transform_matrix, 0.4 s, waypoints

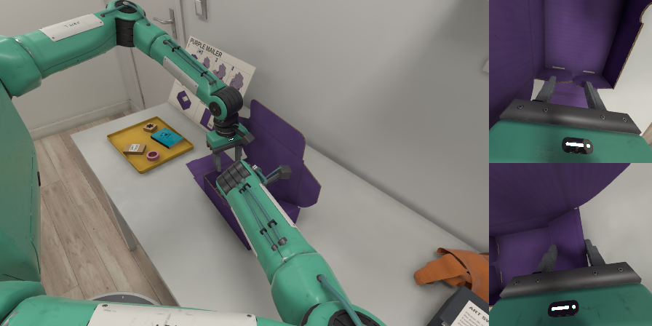R 596 -78 66, 51 6 -86, 9 -100 -1, 56. L 577 145 80, 2 0 -100, -100 -5 -2, 58. Base. Camera 294 -460 660, 37 66 -65, 88 -47 2
right matrix: 0.855 0.090 0.510 0.596 0.071 -0.996 0.056 -0.078 0.513 -0.011 -0.858 0.066; gripper: 0.056
left matrix: 0.046 -0.999 0.016 0.577 -0.999 -0.047 -0.005 0.145 0.006 -0.016 -1.000 0.080; gripper: 0.058
base: 0.000 0.000 0.000

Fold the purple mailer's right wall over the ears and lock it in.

right matrix: 0.859 0.089 0.505 0.598 0.073 -0.996 0.052 -0.085 0.507 -0.007 -0.862 0.046; gripper: 0.044
left matrix: 0.053 -0.999 -0.013 0.576 -0.999 -0.053 0.001 0.148 -0.002 0.013 -1.000 0.068; gripper: 0.059
base: 0.000 0.001 0.000
